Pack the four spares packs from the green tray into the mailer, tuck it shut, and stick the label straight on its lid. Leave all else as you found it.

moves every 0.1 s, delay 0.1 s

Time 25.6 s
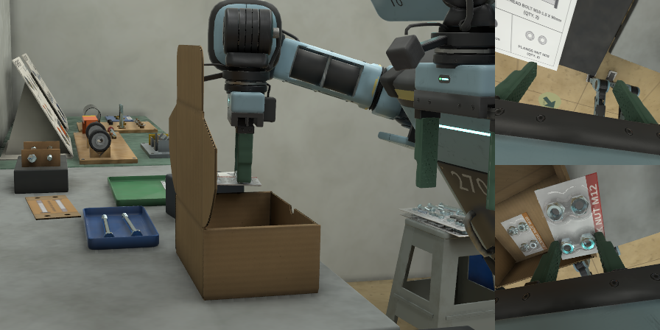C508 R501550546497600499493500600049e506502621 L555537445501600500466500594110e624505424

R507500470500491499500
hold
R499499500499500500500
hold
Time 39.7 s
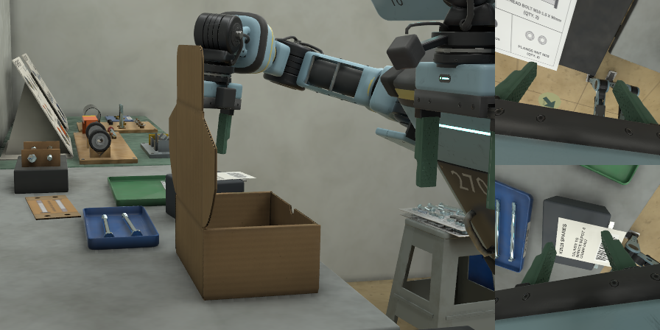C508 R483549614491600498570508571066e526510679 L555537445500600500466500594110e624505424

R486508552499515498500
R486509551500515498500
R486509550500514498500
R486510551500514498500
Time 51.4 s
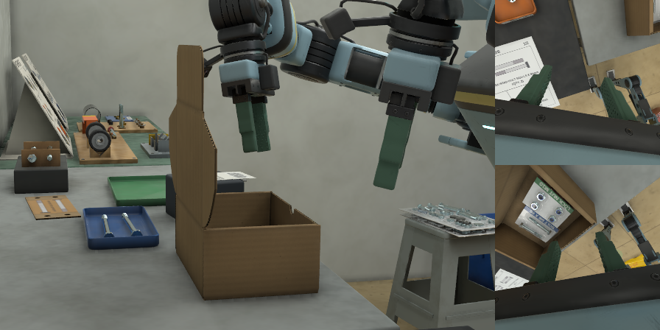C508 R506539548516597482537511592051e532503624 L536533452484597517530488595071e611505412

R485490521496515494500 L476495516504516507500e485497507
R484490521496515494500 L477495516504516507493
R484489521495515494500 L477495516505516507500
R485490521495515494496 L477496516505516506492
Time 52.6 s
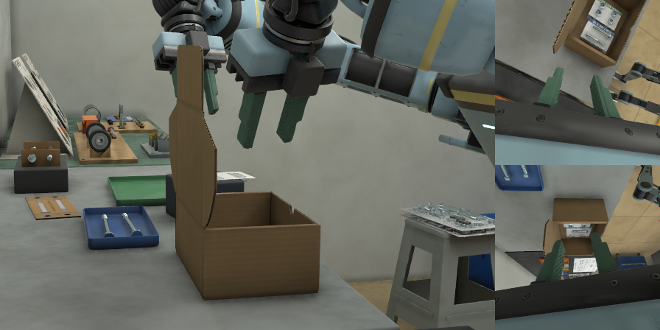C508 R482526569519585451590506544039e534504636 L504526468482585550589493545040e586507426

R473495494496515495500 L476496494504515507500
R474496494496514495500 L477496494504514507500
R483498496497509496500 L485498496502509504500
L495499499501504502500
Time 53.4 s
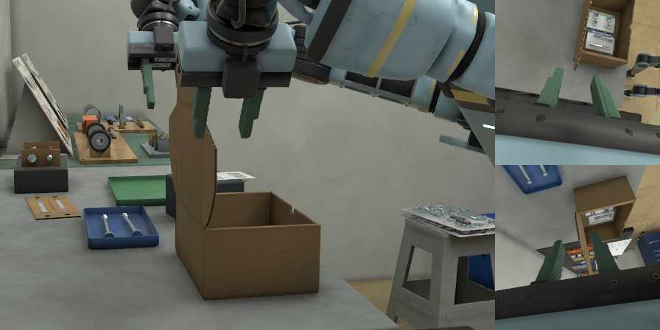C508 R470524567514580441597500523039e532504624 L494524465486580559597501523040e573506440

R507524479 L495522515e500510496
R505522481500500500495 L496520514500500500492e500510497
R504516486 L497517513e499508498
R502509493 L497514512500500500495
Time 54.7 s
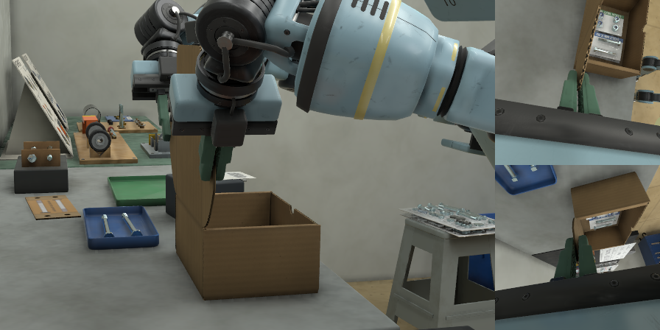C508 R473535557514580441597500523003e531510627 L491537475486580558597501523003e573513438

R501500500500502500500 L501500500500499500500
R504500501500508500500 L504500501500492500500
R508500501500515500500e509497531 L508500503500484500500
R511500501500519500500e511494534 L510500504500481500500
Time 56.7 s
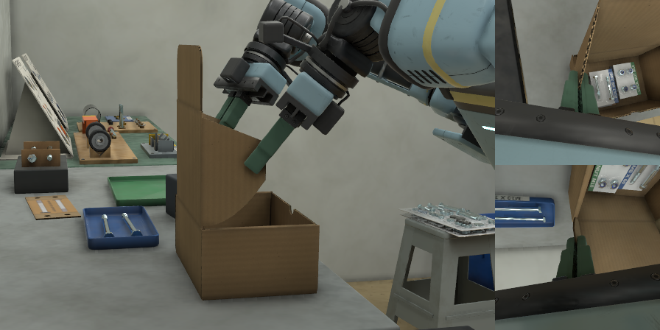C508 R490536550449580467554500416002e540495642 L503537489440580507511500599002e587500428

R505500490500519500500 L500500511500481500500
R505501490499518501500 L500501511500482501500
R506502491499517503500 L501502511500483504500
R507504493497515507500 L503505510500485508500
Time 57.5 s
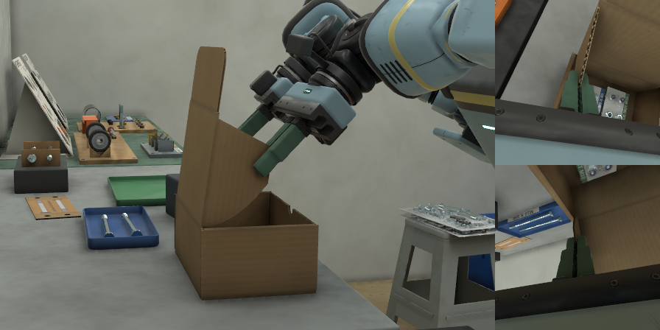C508 R495539544427568491510498401002e536491626 L505540497431568476465498594002e577494441

R510514503496499517500 L509516501495502518500
R508514503497498517500 L508516500495502517500
R506515503497497518500 L508517500494502517500
R505516504498495518500 L507518499493504516500
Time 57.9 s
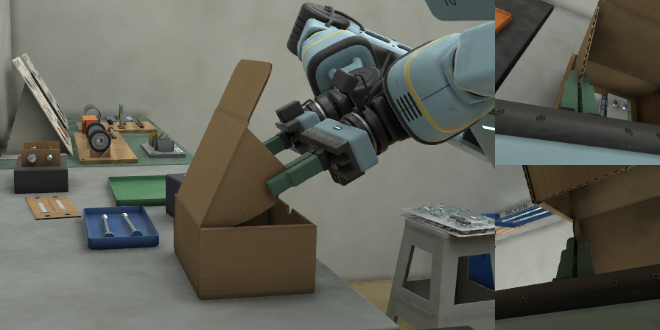C508 R499545545411544486513496401003e535495624 L509546497414543473468495595002e575499441

R504514504500495516500e496507490 L506517498492505514500e494514501
R503508501500497509500e499499491 L504511498495503508500e496507502
R502502500e500499497
Re501498499
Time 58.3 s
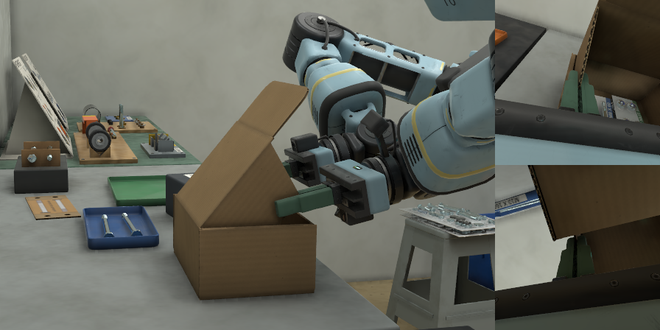C508 R501551547404522480520498402002e533499621 L511551497405521476475497597002e572504442

L500503500
hold
L500500500500500500500
hold
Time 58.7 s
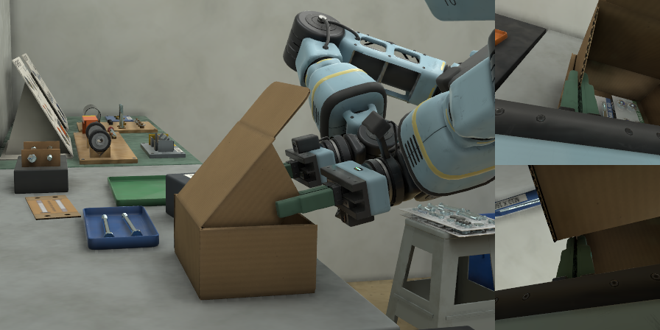C508 R501551547404522480520498402002e533498620 L511551497405521476475497597002e572504442

hold
hold
L500500500
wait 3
L500500500500500500540
L500500500500500500540
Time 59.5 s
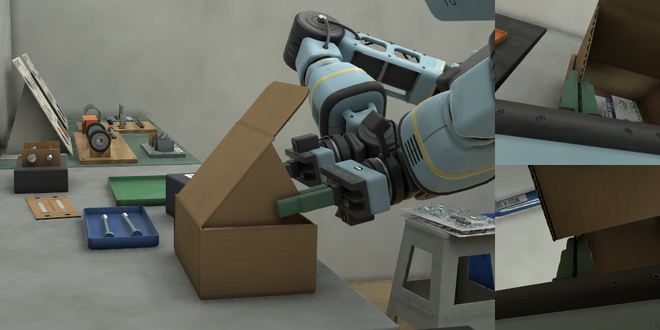C508 R501551547405522480520498402002e533498621 L511551497405522476475497597002e572504442

L500500500500500500540
L500500500500500500527
hold
hold
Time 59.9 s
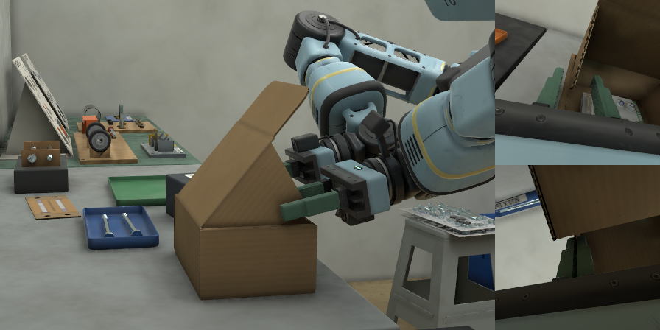C508 R501551547405523480520498402002e533498621 L511551497405522476475497597046e572504442

hold
L513498501499501498500
L532494504499502495500e506490497
L538492505500502490500e510484493
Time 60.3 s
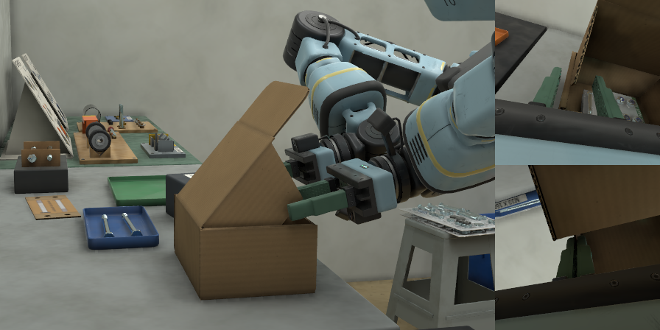C508 R501551547405523480520498402002e533498621 L516551497406524477476498597046e573504442

L530494504502501485500e512485491
L520497490504500483500e523488477
L512498468504500482500e541493460
L507498455505500482500
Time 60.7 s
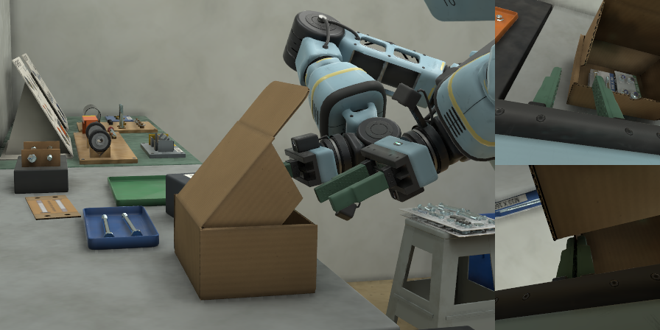C508 R501551547405523480520498402002e533498621 L527548495413545480477500597046e579498437

L503494453505500482500e552514455
L497489466502504484500e539515469
L491484486497510488503e519509485
L487480499494514491500e506502495
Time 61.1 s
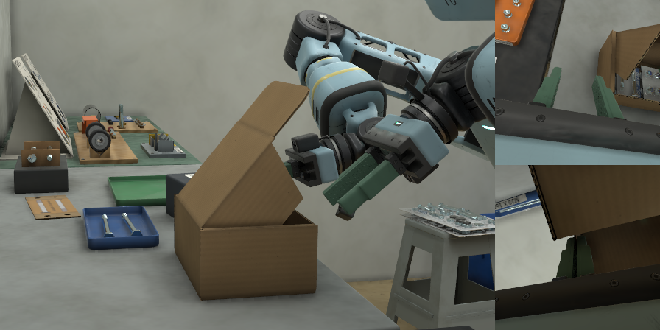C508 R501551547405523480520498402002e533498621 L528546479425564484480501598046e600501418

L487480501493516491500
L487480501493516492500e499496502
L487480501494516492504e495498504
L488481501494515491500e493497505
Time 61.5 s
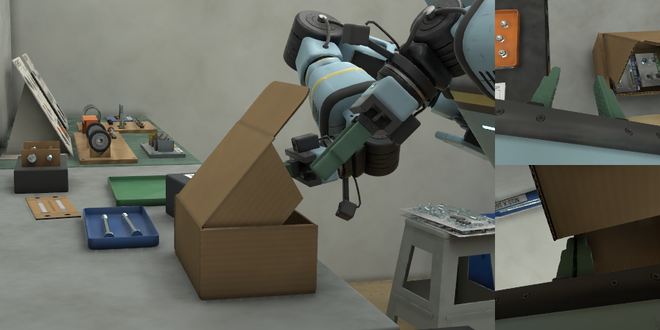C508 R501551547405523480520498402002e533498621 L522536479433574495506513599053e601501418

L488480501493515492500e492493507
L488480501493516492500e491490509
L488480501494516492503
L489481501494516492500
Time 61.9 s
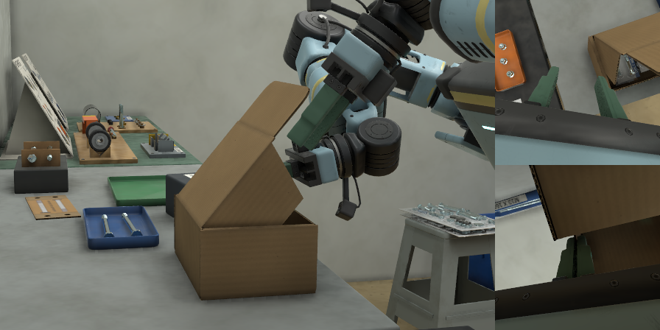C508 R501551547405523480520498402002e533498621 L516527479442582502531519593056e598498421

L489481500493516492500
L489482501493515492500
L489482503494515492503
L490484505494515492500
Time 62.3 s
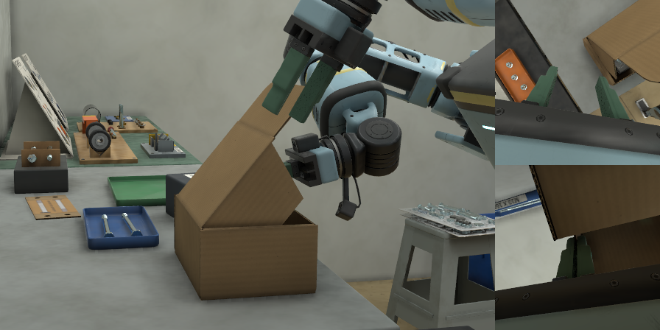C508 R501551547405523480520498402002e533498621 L511519480454589506555523581059e592494427

L491487507493516492508
L490488511493516492500
L489489515494515492511
L489492522494515492500e477488536
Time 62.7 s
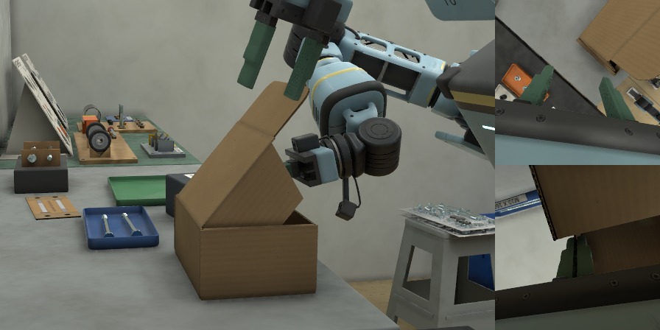C508 R501551547405523480520498402002e533498621 L507513483467594507575521563073e584490436

L489496530493515491511e478490541
L490499535493515492500e477492545
L491502539494515492511e478496547
L491503540494515492500e480498552
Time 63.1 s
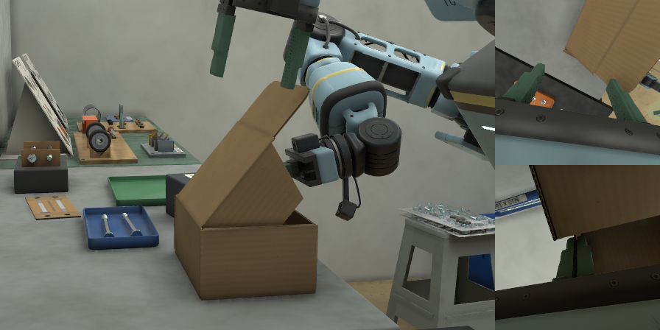C508 R501551547405523480520498402002e533498621 L502511497481598503589516542096e574486454

L491504540493516492500
L494503529495512494500
L498502513
hold
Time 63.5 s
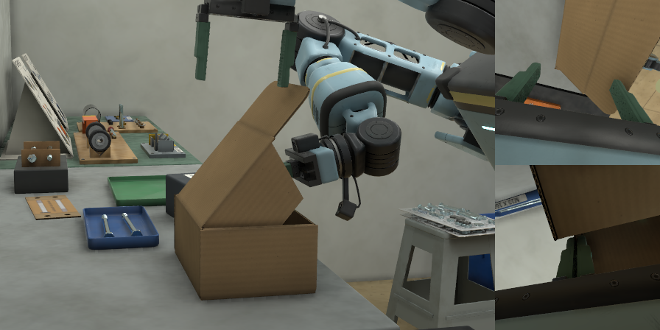C508 R501551547405523480520498402002e533498621 L499512511492600498597508522100e566486477

hold
hold
L507506502
L515512504
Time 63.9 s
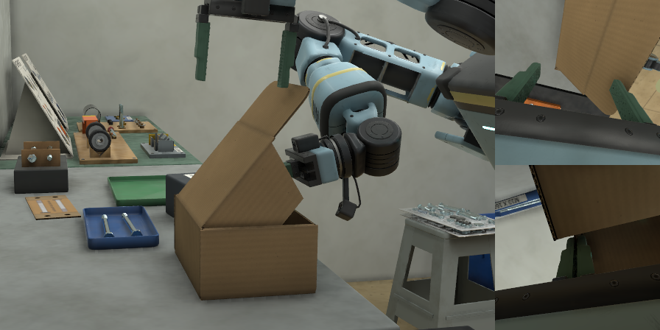C508 R501551547405523480520498402002e533498621 L499512511491600498597509523100e566486477

L517517503
L515519503
L512522503
L508525502e501507486
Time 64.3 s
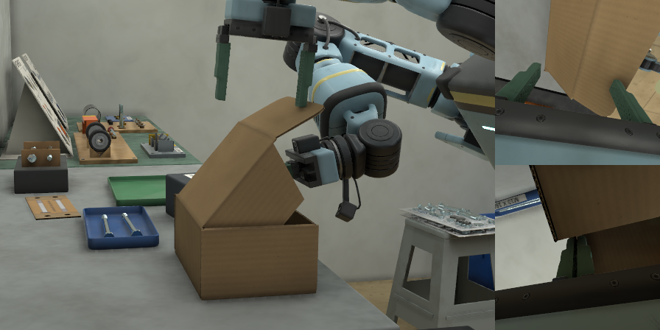C508 R501551547405522480520498402002e533499621 L506520513491600498597509523100e567488467

L503526501
L499526500
L494525498
L490524497499500501486
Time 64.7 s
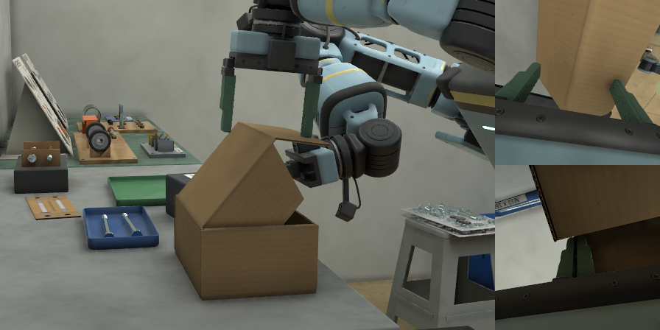C508 R501551547405522480520498402002e533498621 L508529513492600499597508523100e567492463

L489520497499500502500
L491516498499500504464
L495513499499500505500
R500500500500500500520 L497511499498500505500
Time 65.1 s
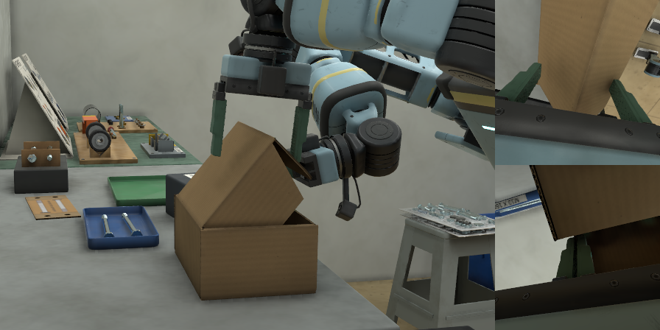C508 R501551547405523480520498402002e533498621 L504538512490599498597510523099e565496462

L498506499499500504500
hold
L499501500
R503500501
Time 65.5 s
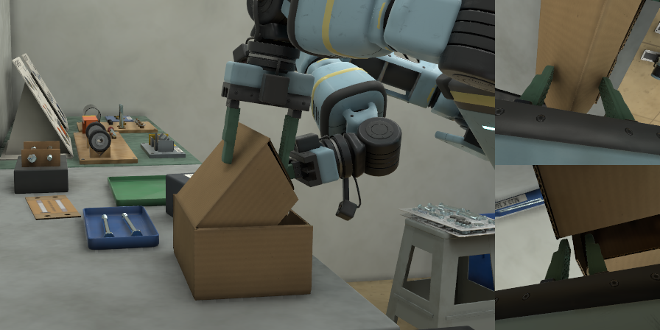C508 R501551547405523480520498402022e533498621 L504540512485599497596516522066e566497460

R519495506502498498500
R534490512503497494500e507485512
R533490512504498489500e509482515
R523495510505499485500 L500502500499500501500
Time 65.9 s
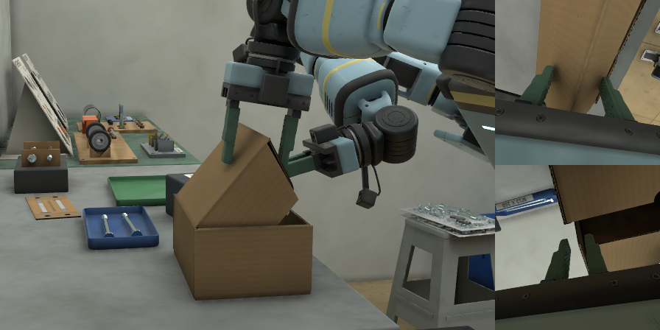C508 R511548550407529478523500403022e534495623 L504540512485599497596516522066e566497460

R508498517505500482500e508500536 L502507501498500507500e506496492
R495498527504501482500e509516553 L505512501496499514500
R486497531504500482500e514518555 L506514501496499517500
R482495528505499483500e516513547 L505515501496500517500
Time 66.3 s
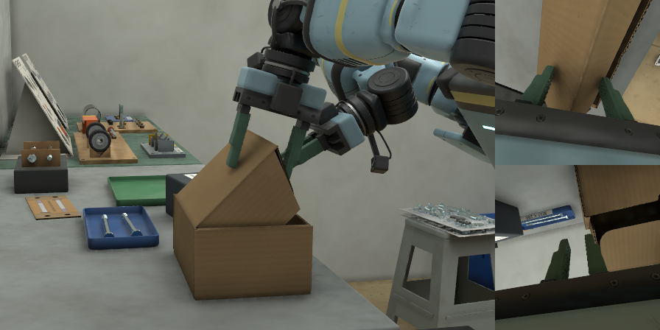C508 R513547559418554481523500403022e538495638 L506544513471595493593530522065e567496457

R484494521507494491500e513515534 L504516501496500517500
R488497516510488499500e512512528 L505516501496500515512
R489499515512485503500e513508524 L507513502499500502500
R489499514512484504500e514506523 L509508502503500489506
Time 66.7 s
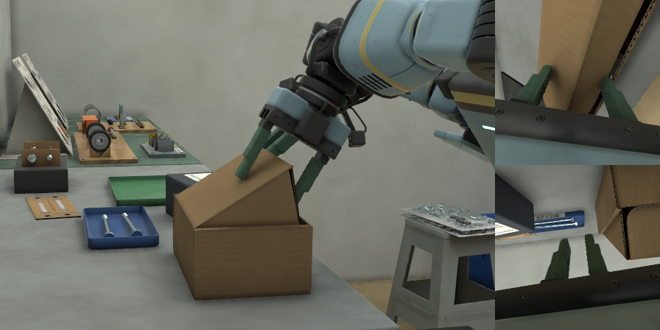C508 R507545568426565479535509407022e545501655 L509550513451586489584551519078e570495452

R489499513511484504500e513511522 L509506502504500483500
R489499514511485504500e512515520 L508507501504500482500
R490499515511485504500e514510519 L506507502505500481500
R491500514511485503500 L505508501505500481500
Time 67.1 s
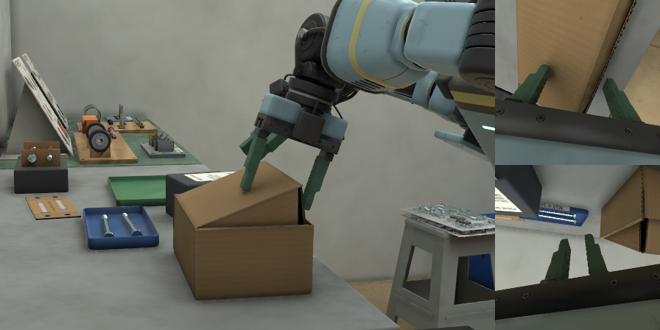C508 R502544574428564473554527420022e550506665 L512552514472596493593529522078e569498453

R492500514512485503500 L504510501505501482500
R494500515512485504500 L502514501504501484500
R495499516511485505500 L501513501502500490500
R497500518510485506504 L500510500
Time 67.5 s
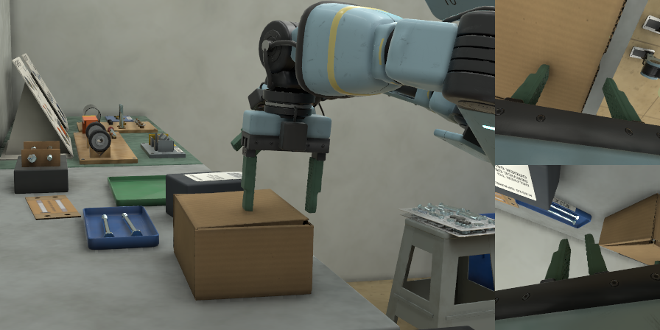C508 R500544579431566469567541438022e557508672 L513556514493600499597507522078e565503456

R499501520510486508500 L500506500
R501501521509486510503
R504501522508486511500e527522520
R506502523508487511503
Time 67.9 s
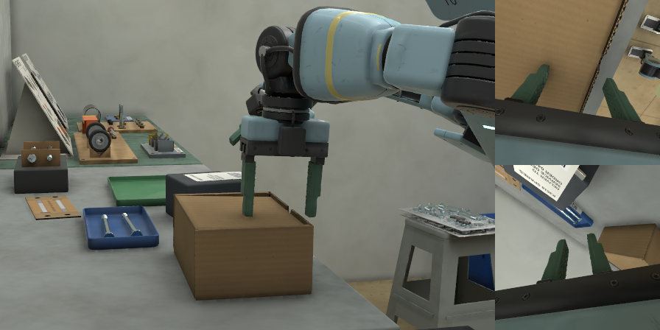C508 R500544589431562462572559464029e566513680 L513557514495600499597505523078e565504456

R507502524509487511500
R507501523509486511503
R507502522509486510500
R507503522508487510503
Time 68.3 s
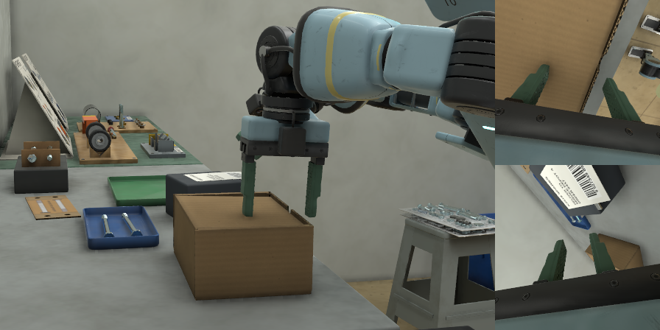C508 R503545598430556456567572484035e581522688 L513558514495600499597505523078e565504456

R508502523508487511500
R508502523509486511500
R508502523509486511500
R507502521508487510500
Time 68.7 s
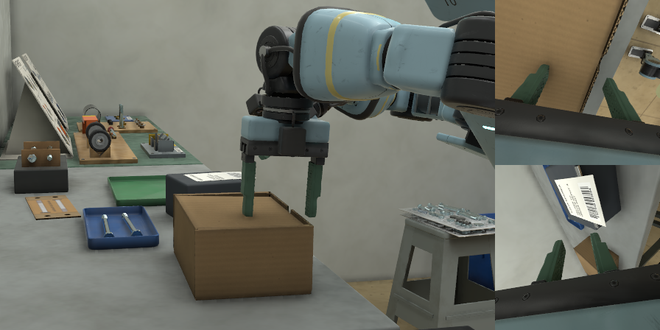C508 R507545609431550448554584509038e596528693 L513558514495600499597505523078e565504456

R504501513505492506500
R501501504502497502503
hold
hold
